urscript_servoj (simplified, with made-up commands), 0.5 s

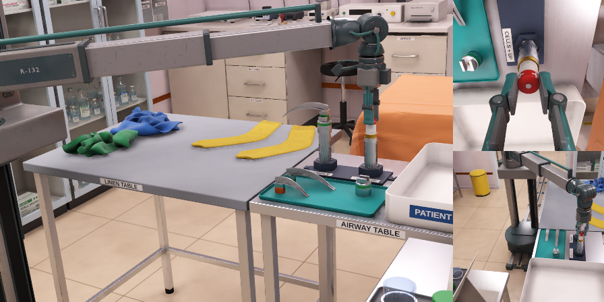R joints -35 92 279 279 0 -92 35, 885 583 166, 0 0 -100, 0 100 0, 25. Torso joints 689. Base. Camera 1406 -881 608, -53 79 -32, 84 53 -7
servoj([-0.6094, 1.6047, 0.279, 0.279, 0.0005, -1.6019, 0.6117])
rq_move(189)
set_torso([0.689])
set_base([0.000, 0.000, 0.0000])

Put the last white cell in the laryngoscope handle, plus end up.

servoj([-0.6094, 1.5909, 0.279, 0.279, 0.0005, -1.5881, 0.6118])
rq_move(215)
